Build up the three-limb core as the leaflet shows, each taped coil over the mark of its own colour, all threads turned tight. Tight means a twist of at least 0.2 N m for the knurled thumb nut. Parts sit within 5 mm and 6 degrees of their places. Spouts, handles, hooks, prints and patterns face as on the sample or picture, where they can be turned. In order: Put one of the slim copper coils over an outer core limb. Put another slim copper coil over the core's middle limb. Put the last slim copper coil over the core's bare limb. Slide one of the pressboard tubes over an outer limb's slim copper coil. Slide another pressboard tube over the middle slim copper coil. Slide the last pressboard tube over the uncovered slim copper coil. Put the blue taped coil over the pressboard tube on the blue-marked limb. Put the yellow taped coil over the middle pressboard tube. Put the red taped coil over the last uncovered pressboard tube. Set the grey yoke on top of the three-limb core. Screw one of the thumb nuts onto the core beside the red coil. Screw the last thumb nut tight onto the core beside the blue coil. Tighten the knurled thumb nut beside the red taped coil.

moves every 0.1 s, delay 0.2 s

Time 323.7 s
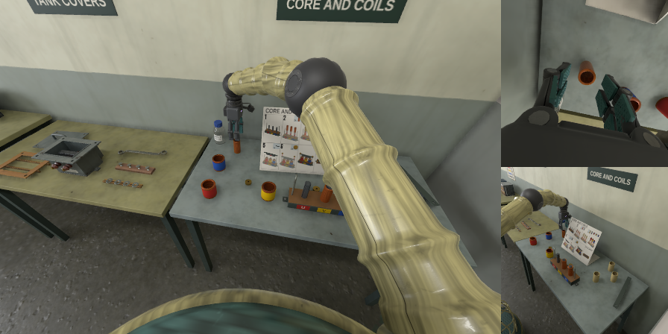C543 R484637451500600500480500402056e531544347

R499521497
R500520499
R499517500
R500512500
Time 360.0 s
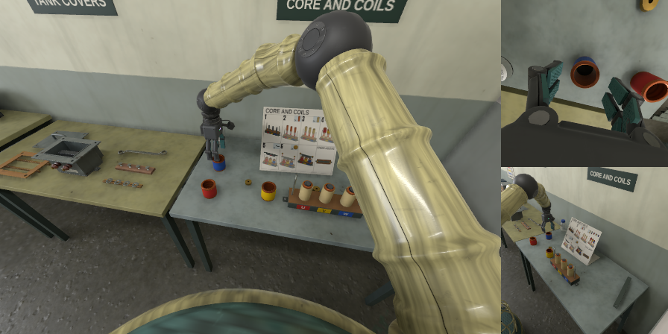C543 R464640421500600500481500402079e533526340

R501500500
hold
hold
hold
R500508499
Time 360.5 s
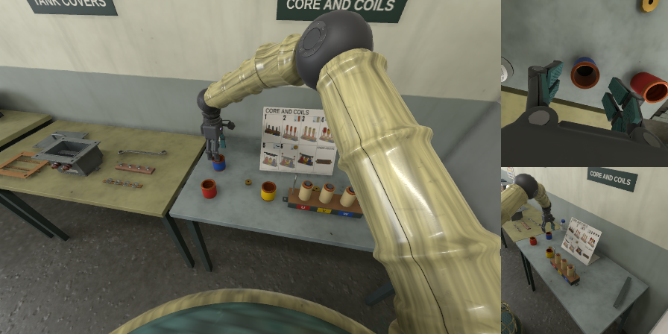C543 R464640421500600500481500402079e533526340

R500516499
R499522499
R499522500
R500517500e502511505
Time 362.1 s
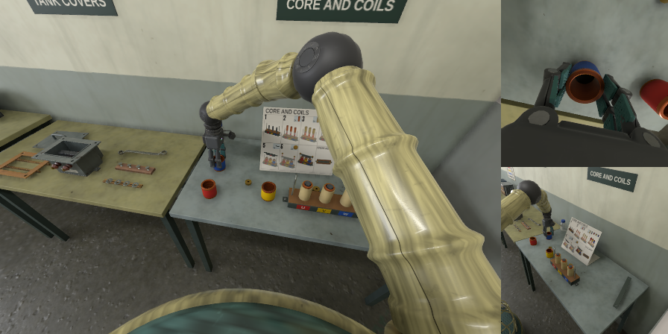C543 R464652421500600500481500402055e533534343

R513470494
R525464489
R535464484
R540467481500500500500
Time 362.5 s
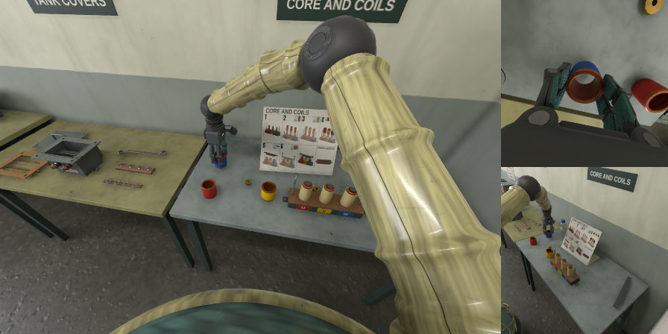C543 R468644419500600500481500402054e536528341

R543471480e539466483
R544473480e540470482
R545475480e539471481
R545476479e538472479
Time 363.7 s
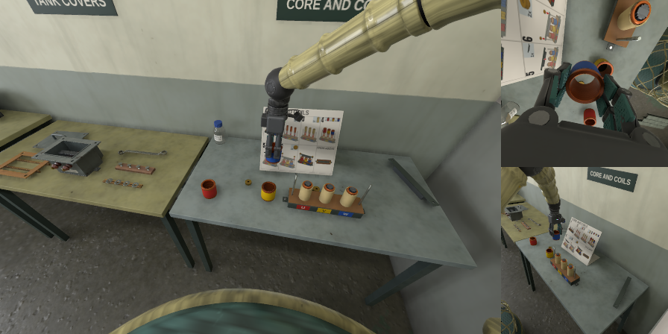C543 R525615392500600500481500402054e584491314

R549485478e537490469
R549487478e537492468
R549489478e537495467
R549491477e536496467
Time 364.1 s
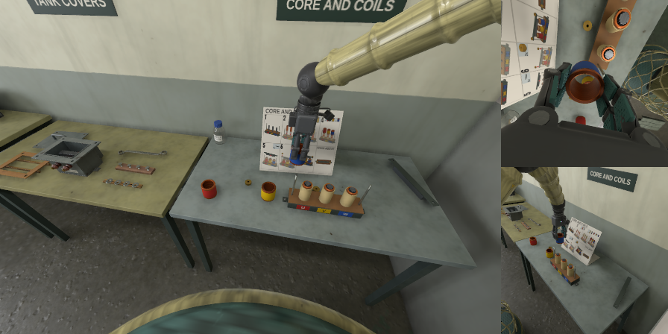C543 R545609383500600500481500402054e600486301

R549493477e535498467
R550495478500501499500e534500467
R550500478
R548506478
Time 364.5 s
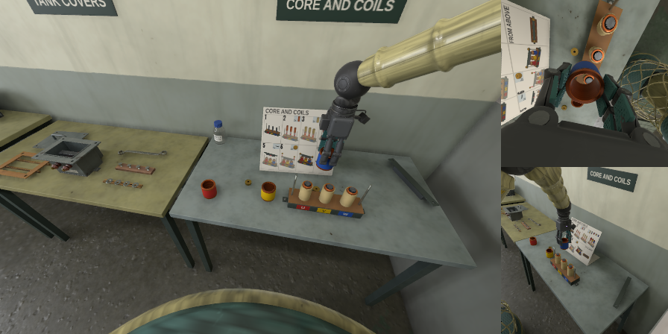C543 R566606373500600500480500402054e615484286

R542515481
R534522484
R521524491
R509521495e507509505
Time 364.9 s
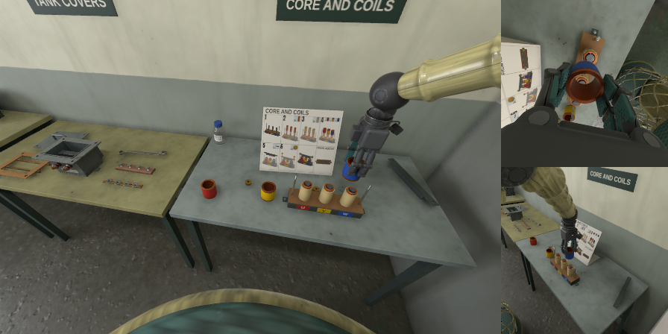C543 R587613363500600500480500402054e630488274

R502514499e503507507
R500508500e500503505
hold
R499499499
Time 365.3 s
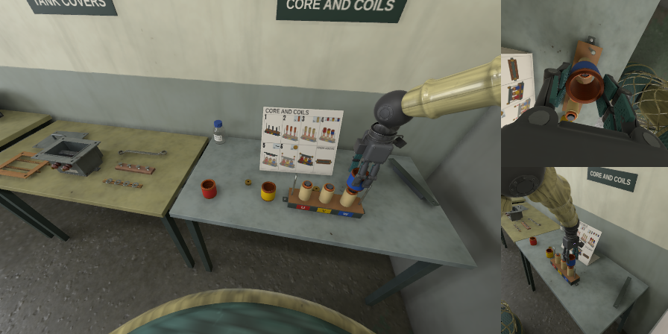C543 R589620362500600500480500402054e632490275

hold
hold
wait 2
R499497500
R498497500
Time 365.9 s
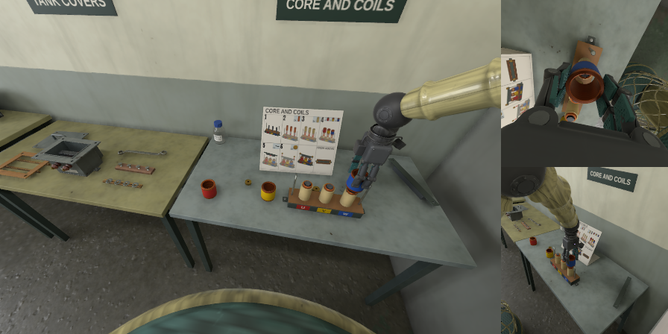C543 R589620362500600500480500402054e632490276

hold
hold
hold
R500502499
R500506499
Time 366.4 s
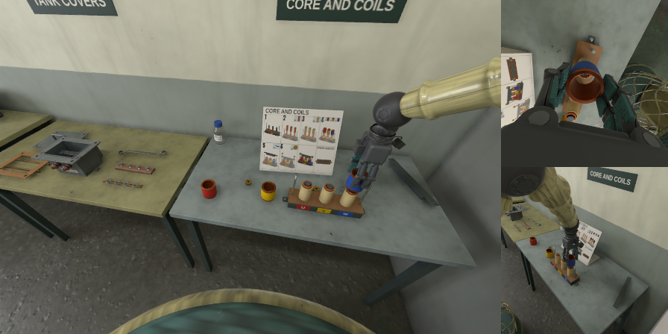C543 R589620362500600500480500402054e632490276

R500510499499500501500
R499511500
R500510500500500500500
R500507500
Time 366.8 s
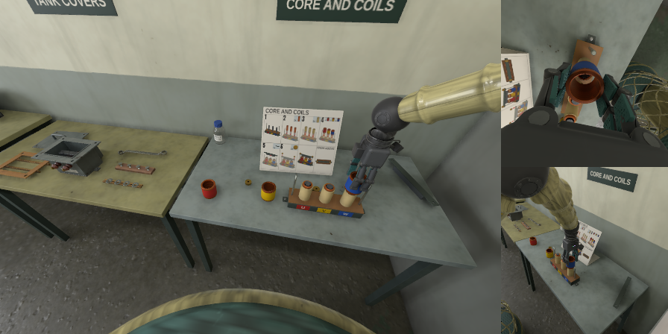C543 R589624362499600499480499402054e632491278

R499510499
R499515499
R500521500
R500523500
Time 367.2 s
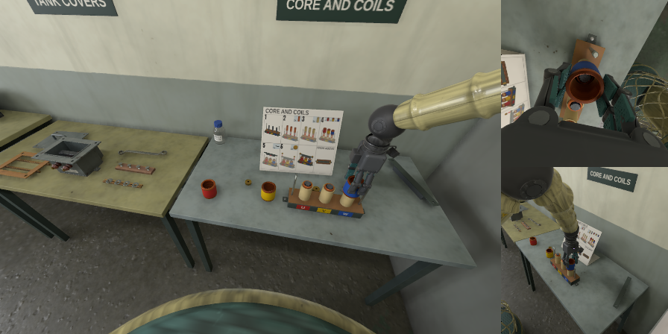C543 R589631362500600500480499402054e631493282

R499522500e499510515
R499519500
R499513500
R500507499
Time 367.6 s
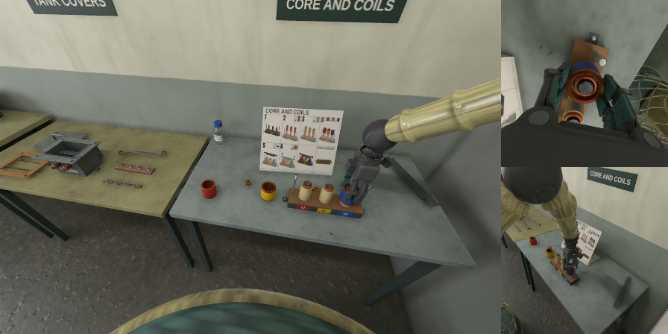C543 R589640362500600499480499402054e630496287

R499502499
hold
hold
hold
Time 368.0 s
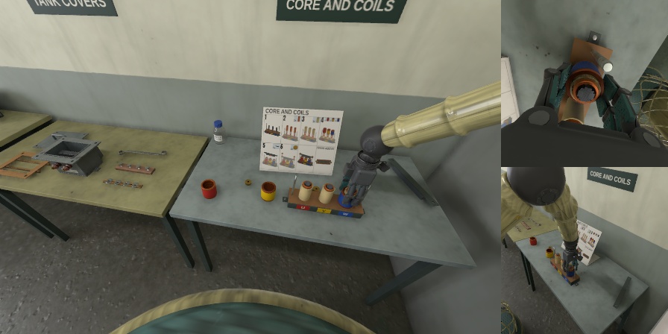C543 R589643362500600499480499402054e630498291

R500501500500500500524
hold
hold
R500500499
R500498499
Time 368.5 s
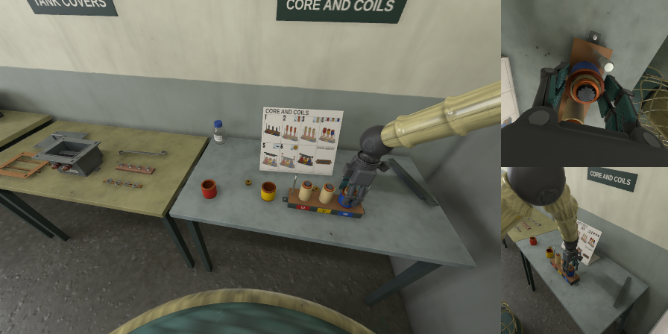C543 R589643362500600499480499402070e630498291

R499490500
R497481501
R485474503500499500500
R471472506e487488498
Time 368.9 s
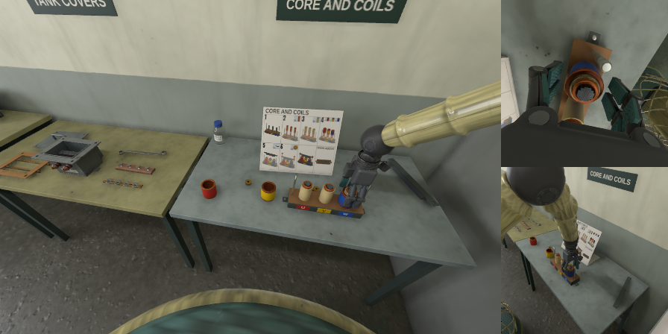C543 R589642362500600499480499402079e630497289

R458478509500498500500e479489509
R450485511500497500500e472491517
R446491512500497500500e467494523
R445496512500497500500e466497525
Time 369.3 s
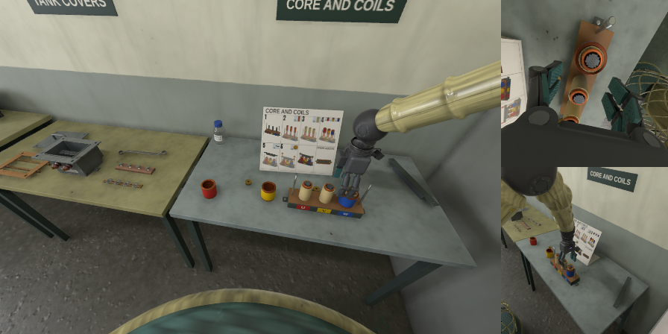C543 R578631364500600500481500402079e625493289

R445499511500497500500e465499526
R446502511500497501500
R446505512500497501500
R447507512501497500500
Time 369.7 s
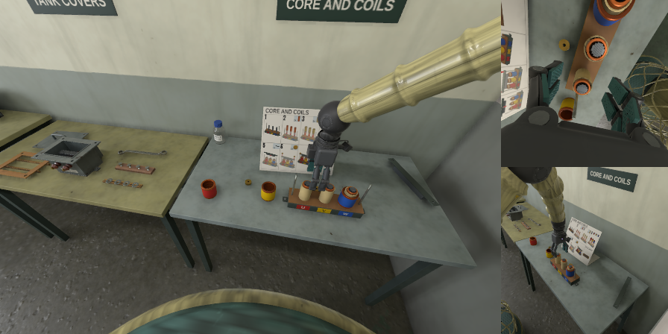C543 R555629370501600500486500401079e609490300

R447511511501497500500
R450514511501497501500e466512527
R460517509500498501500
R472518507500499501500
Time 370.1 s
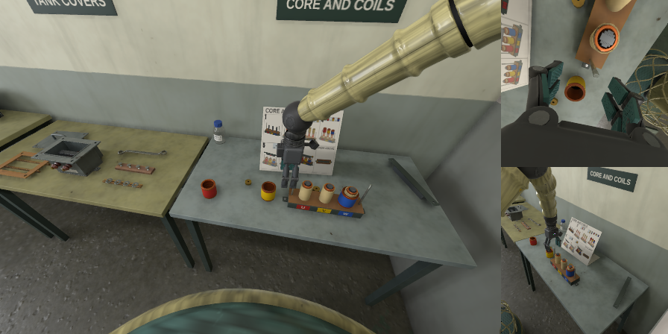C543 R532632375501600500491500400079e591492311

R483514503
R493509502
R499505500
hold
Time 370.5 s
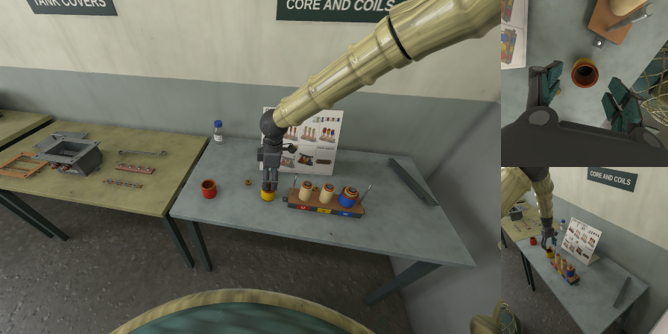C543 R518639378500600500493500400079e581497320

R500500500500499500500
R500500500
hold
hold
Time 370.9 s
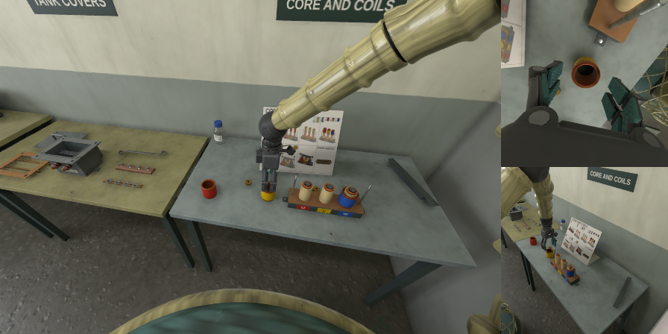C543 R518640378500600500493500400079e581498321

hold
hold
R501500500
hold
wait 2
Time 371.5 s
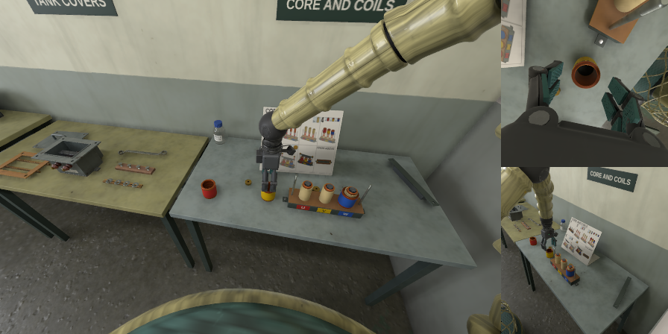C543 R518640378500600500493500400079e581498321

R500508499
R500516498501500500500
R500521498
R499521499
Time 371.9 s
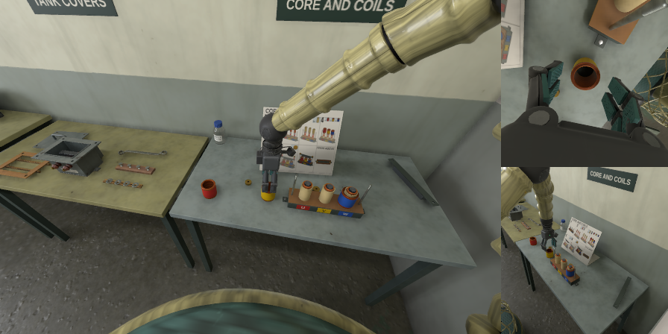C543 R518643378500600500493500400079e580498321

R500517500
R500512500
R499506500
hold
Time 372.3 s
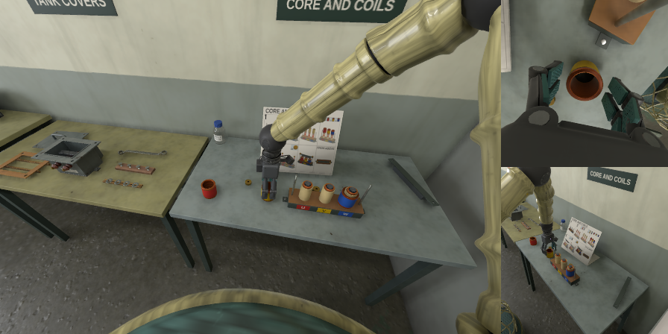C543 R518651377500600501493501400079e577502325

hold
hold
R500499500500500500473
hold
R500500500
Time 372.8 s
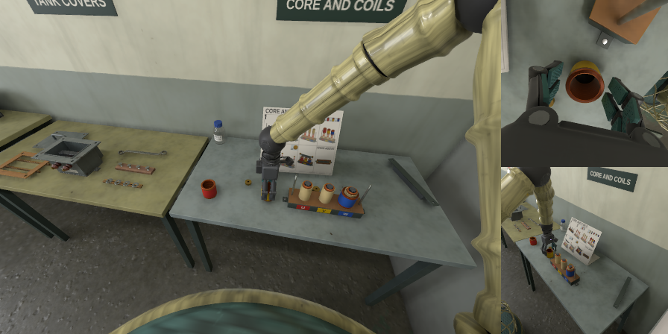C543 R518652377500600501493501400079e576502326

hold
R500495500
R500485500e510495493
R500470500500500500495e514488487
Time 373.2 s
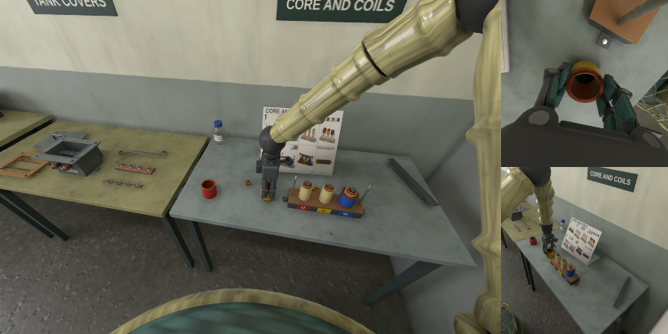C543 R518652377500600501493501400055e576502326

R500455500
R501446499
R503443499
R510444498500501500500
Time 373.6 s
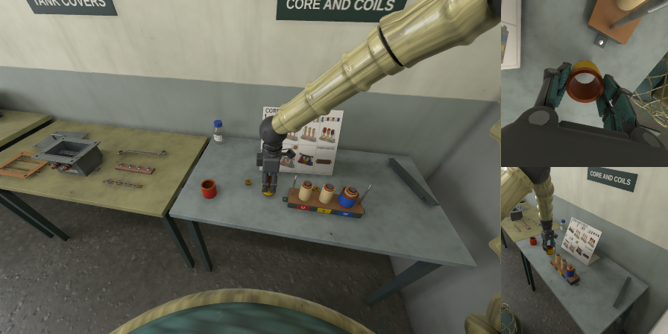C543 R518641377500600501493501400055e581497320

R518446497500502500500e528481469
R528453494500502500500
R539462493500503500500
R547474491499503500500
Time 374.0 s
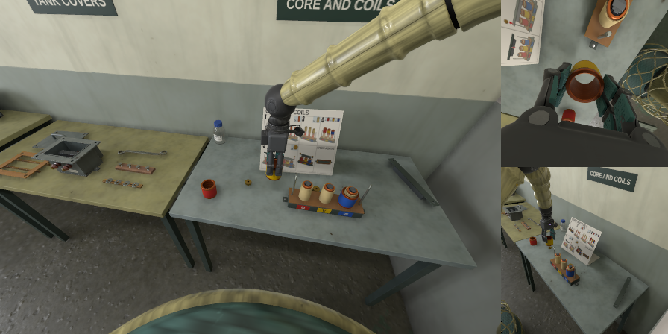C543 R522618376500600501492501400055e590488307

R552486490499504500500
R554498489500504500500e537501475
R553507489500504499500e535505479
R551514490500504499500
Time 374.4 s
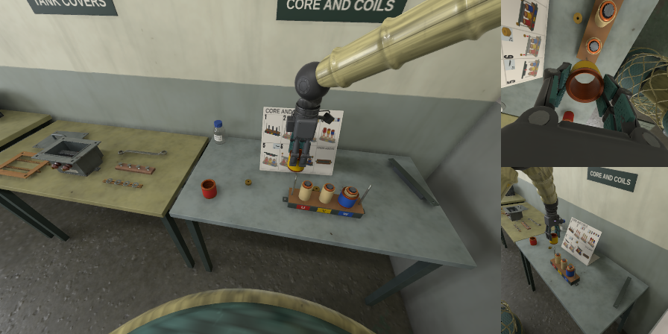C543 R541606373500600500488500401055e605484294

R547519490499504499500
R538520492499503500500
R525519495500502500500
R513516497
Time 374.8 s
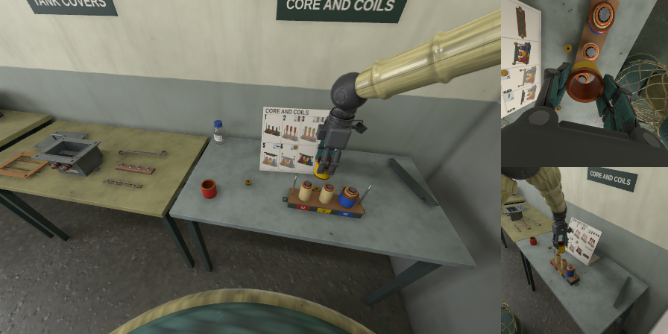C543 R563612368500600500482500402055e619487286

R504511498
R500505500
hold
hold
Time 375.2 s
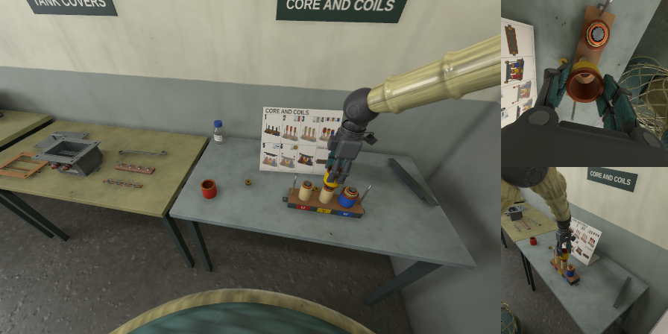C543 R571620366500600500480500402055e623489286

hold
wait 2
R499502499
R498506498500500499500
R498509498
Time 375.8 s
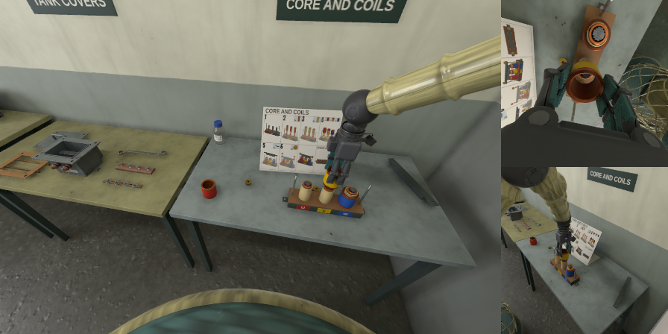C543 R571621366500600500480500402055e622489287

R499510499
R500509500
R500508500e502506506
R499510500
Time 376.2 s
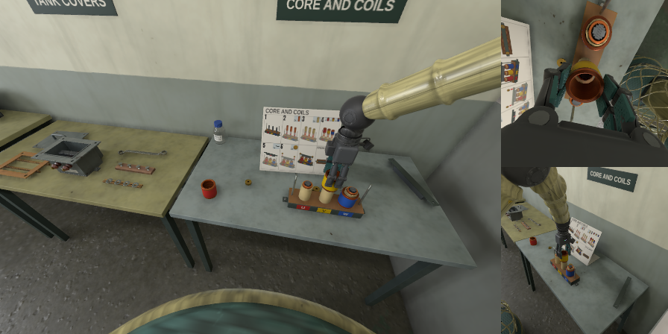C543 R570625366501600500480500402055e621490290

R499515499
R499521499
R499524499
R500522500
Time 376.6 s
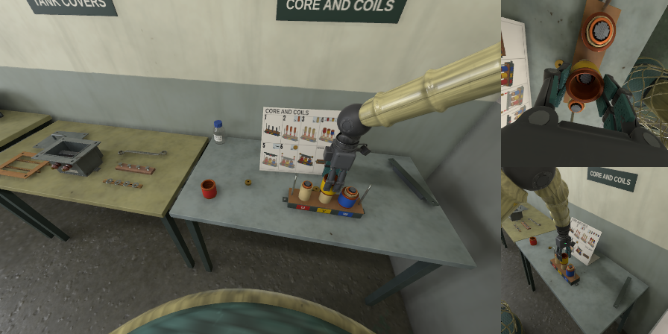C543 R570630366500600500480500402055e621492293

R500519500
R500513500
R499507499
R499502499
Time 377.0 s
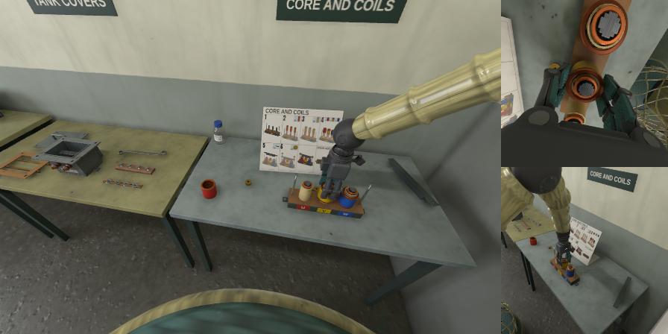C543 R570641366501600500480500402055e618496299

hold
hold
R500498500
hold
hold
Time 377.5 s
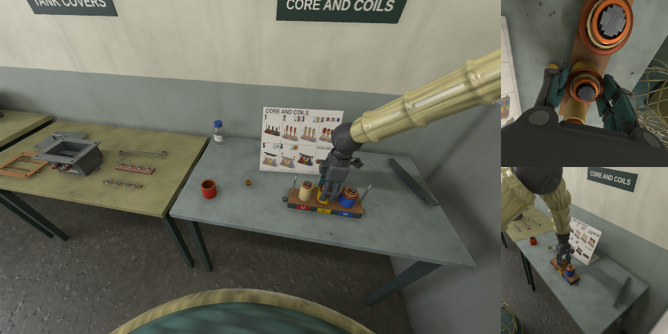C543 R570643366501600500480500402055e617496300

hold
R499500500500500500524
hold
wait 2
R500499500
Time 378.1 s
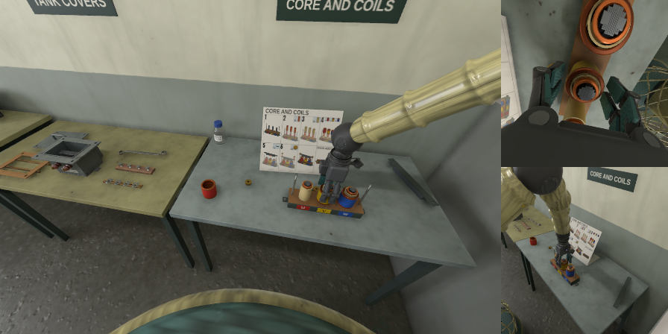C543 R570643366501600500480500402078e617496301

R500492500
R499484500
R488476501
R474471503
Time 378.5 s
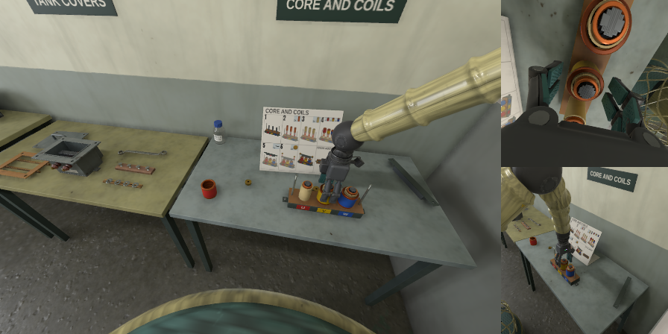C543 R570641366501600500480500402079e618496300

R460475505
R450483506e471492512
R445490507e467496518
R444495507
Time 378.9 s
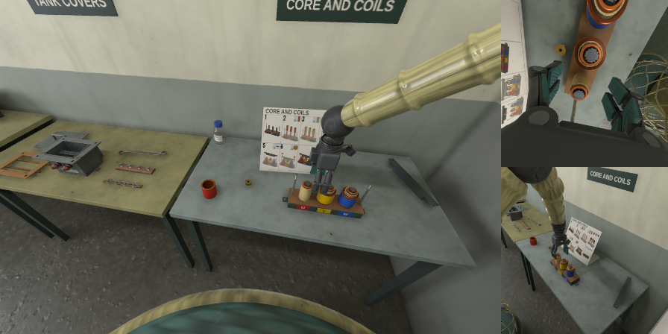C543 R557630368501600500480500402079e612490298

R444499507
R444501507
R445502508e462504521
R444504507e463507521
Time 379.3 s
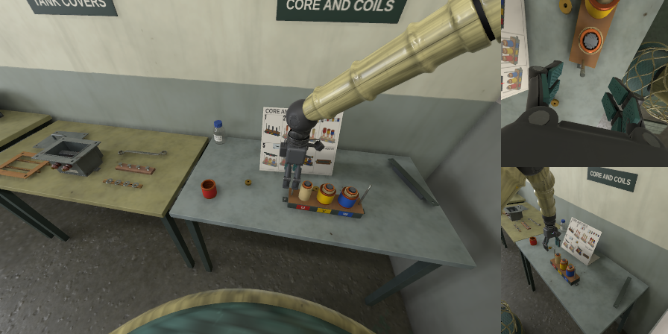C543 R533628371501600500480500402079e596489306

R444505507
R444506507
R445507507
R445508507
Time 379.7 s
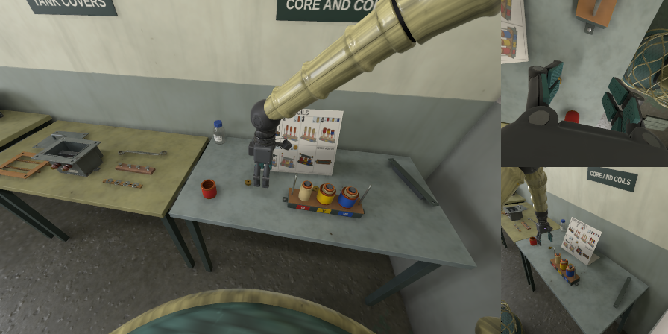C543 R509630374501600500480500402079e578491315

R445509507
R445510507e462517516
R446510508e463519515
R448511508
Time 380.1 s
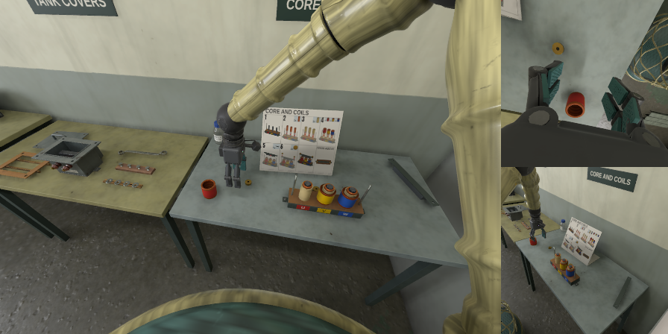C543 R482634378501600500480500402079e554498324

R454511506
R463510504
R476508503
R487506502
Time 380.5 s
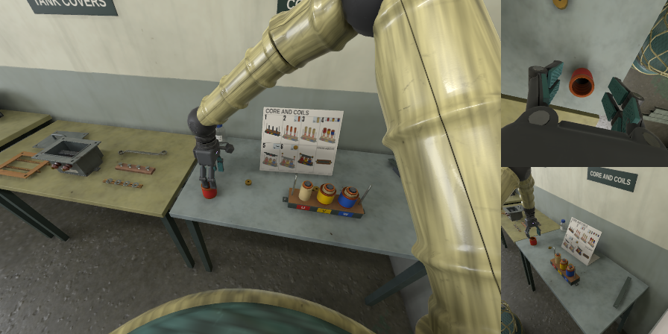C543 R464638380501600500480500402079e542504328

R495503501
hold
hold
R500508499
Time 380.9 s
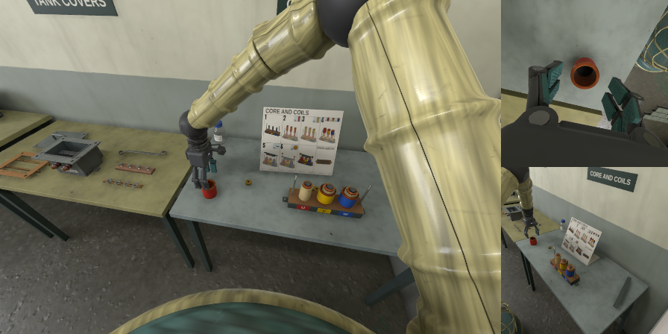C543 R459640381501600500480500402079e535507329

R499516499
R499521499500500501500
R500521500
R501518500
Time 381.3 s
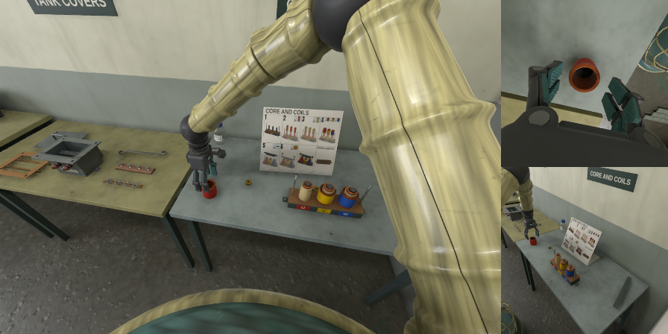C543 R458645381500600500480500402079e534508330

R500512500
R500506500
hold
hold
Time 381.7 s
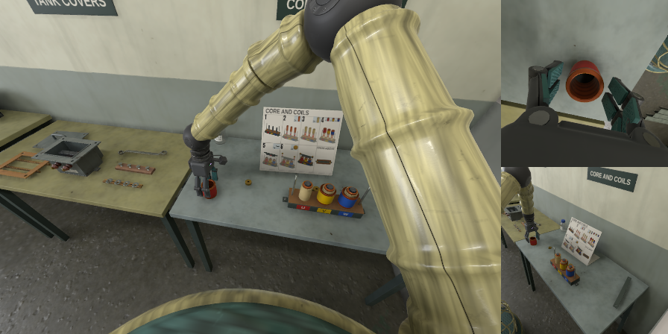C543 R458652381500600500480500402079e533512332

hold
R500499500500500500473
hold
hold
hold
